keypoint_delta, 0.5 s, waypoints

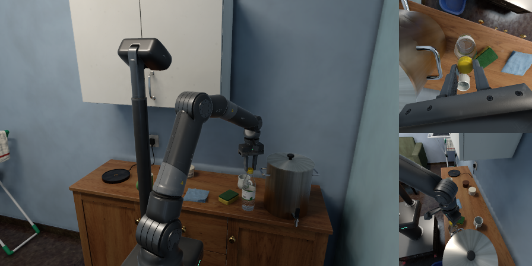R 242 545 1145, 1 100 0, -97 1 -26, 30. Camera 765, 0 31 95, 100 0 0

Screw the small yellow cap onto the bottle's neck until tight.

R497489496523500506475500496
